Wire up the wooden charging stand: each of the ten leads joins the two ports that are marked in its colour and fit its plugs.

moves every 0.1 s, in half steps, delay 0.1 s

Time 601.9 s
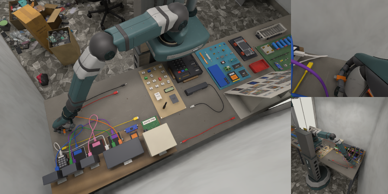C568 R393723284503591458400500492000t513537604i518557609m507546563e468610343

hold
Rt502506498i502492496
Rt501502499i501497498
Rt500499500i500501500
Rt500496502i499503500
Rt500494501i499504499
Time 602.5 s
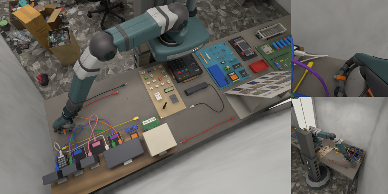C568 R393723284503591458400500492001t513536604i519558609m507546563e468609343

Rt502491502i499509498m500499505
Rt503491502m500499506
Rt504497501i500505499m500500506
Ri500501500m500500506
Ri500499500m500499505
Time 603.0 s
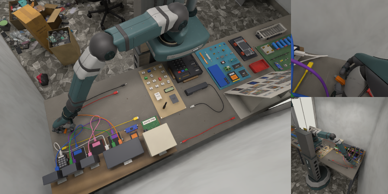C568 R393723284503591458400500492015t516527606i518567607m507545569e468609343

Rm500499504
Rm500499503
hold
hold
R501502504494504502500t500501500i500499500
R500502507488510501500t501505499i501495499m500500498
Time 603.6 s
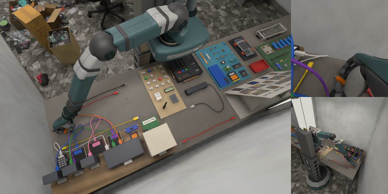C568 R393723284503590457400500493012t517528606i517566607m507543574e468609343

R502502509487512500500t500502500i500498500m499500500
R502502506487512500500t501506498i501495498m500500497
R502502506490508500500t500498501i500502501m500500501
R501502504493506500500t500497501
hold
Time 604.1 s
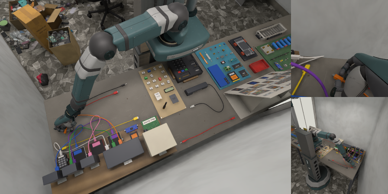C568 R393723285498585448400499502006t518532605i518563607m506543573e467609344

hold
Rt499497501i499501500
hold
Rt499503501i500496501
hold
Rt500504500i501495500
R500502500t500503500i501494500
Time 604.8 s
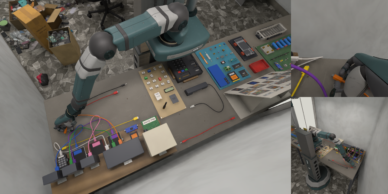C568 R394723285498585447400499503007t518531607i518562608m506543574e467609344

Rt500503500i501494500
Ri500495500
Rt500499499i500499499
Rt500501498i500498498m500500498
Rt500502498m500500497
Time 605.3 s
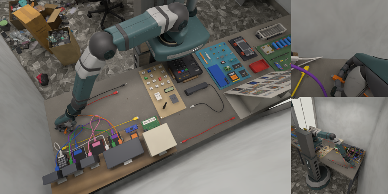C568 R393723285498585447400499503003t518532607i518557608m506543574e467609344

Ri501497499
Ri500498500m500500497
R500500500510494500500m500500497
R500500500517486500500i500498499m500500497
R500504500520482500500
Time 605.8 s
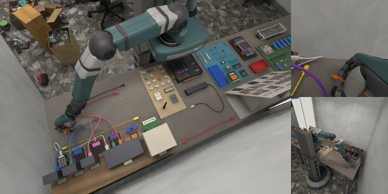C568 R394723285500587451400499499002t518534606i518557608m507544569e467609344

R499506498518482501500
R502506499513490500500
R502506499504496499500
hold
Ri500497500m500501499
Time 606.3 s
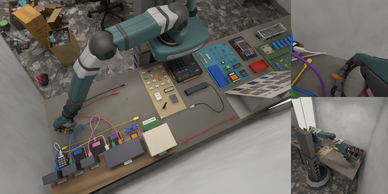C568 R394723286504592461401499489001t519534606i519557607m507543568e467609344

Rt499504499i501495499
Rt500511495i502489495
Rt501518489i504483489m500500499
Rt502521486i505480486m500500498
Rt502522486i505479486m500500497
R502504499
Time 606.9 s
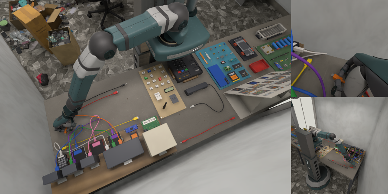C568 R393723286504592461401499489001t519534606i519556607m507544566e467609344

R502502499m500501498
R502500499t502521487m500501498
hold
Rt501520488i504481487
Rt501516491i504484490m500500499
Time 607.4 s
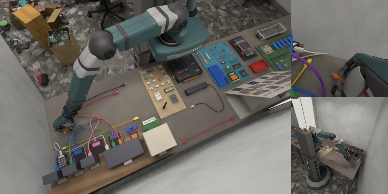C568 R394723286504592461401500490000t518535606i519556608m507545563e467609344

R501498502t501512494i503487493m500500498
R502474513t500509495i502489494m500500499
R505446526501502502500
R511428544501502502500t501510495m500500501
R516422558502502503500t501511495
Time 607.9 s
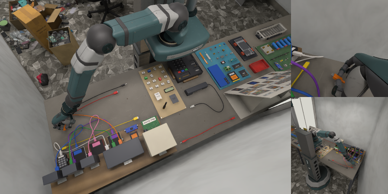C568 R395713291502592462400499491001t517535606i520556608m507545562e468597346

R520418560504502505500t502513493i502486491
R522414553505500504500t503516491i502484489
R522408523505494504500t503518490i503482488
R519406486505488504500t503520488i504481486
R514416449506484505500t504521487i505480485
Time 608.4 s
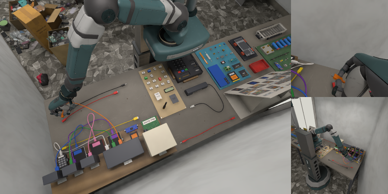C568 R400689300499594465401494487000t517535605i519555608m507545562e475573353

R512430426504482505500t504520488i504481486
R506448408504480505500t503516491i503484489m500500499
R503468398504480505500t503512494i503488492
R501488392504480505500t503509496i502490494
R498502391504480505500t503512494i503488492
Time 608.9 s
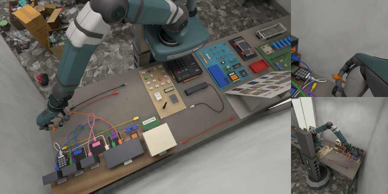C568 R401678276501595469405491469000t517535606i519556608m507545561e480574345

R498508391502482506500t502514493i503486491m500500501
R501514394502482506500t502517491i502484489
R506526401502484506500t503519489i504482487
R513538410501484504500t503521488i504480486
R516536425500488503500t504521487i505480485
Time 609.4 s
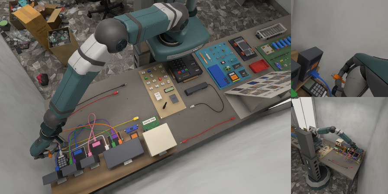C568 R402683249502596472412488454000t518535606i519555608m507545562e480593333

R517526442498492501500
R510514467498496501500t503520488i504481486
Rt503516491i504484489m500500499
Rt502512494i503488492
Rt502509496i502490494
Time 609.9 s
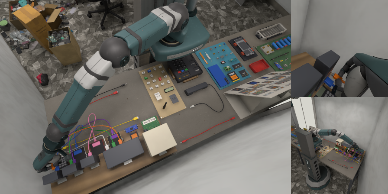C568 R404687241502596472414487450000t518535606i519555608m507545562e480601330

R502500499
R502500496502500496500m500500501
R501500494506502491500
R500500493506502491500
R501500494504500495500
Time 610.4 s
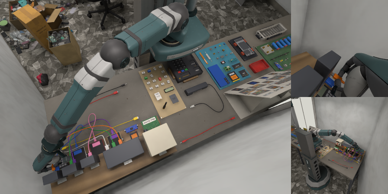C568 R405687240506597475413493451001t518534606i519555608m507545562e480604329

R500500497503500498500
hold
hold
hold
hold
R500500497
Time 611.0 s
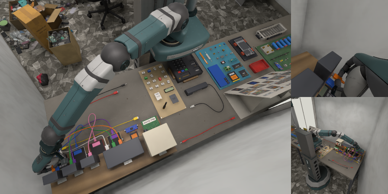C568 R405687240508597476413495451001t518534606i519555608m507545562e480605329

hold
R502500496500500500500
Rt502513493i503488492
R504500495t502515492i503486491
Rt503517491i504484489
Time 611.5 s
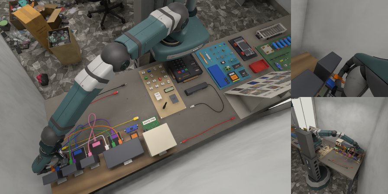C568 R405687239508597476413495451001t517535606i519555608m507545562e480606329

Rt503519489i504482487
Rt504521488i505481486
Rt504522487i505480485
hold
R500500500
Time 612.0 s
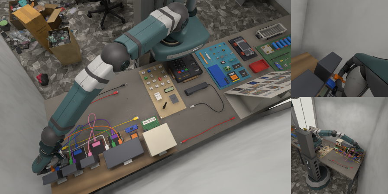C568 R405687239508597475413495451000t517536605i519555608m507545562e480606329

R500502503
hold
R498504501
hold
hold
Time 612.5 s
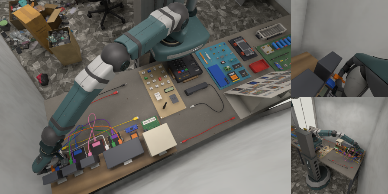C568 R405687239508597476413495451000t517535606i519555608m507545562e480606329

Rt504518490i504483488
Rt503514493i503486491m500500499
Rt503510496i502489494
Rt502509496i502490494
hold
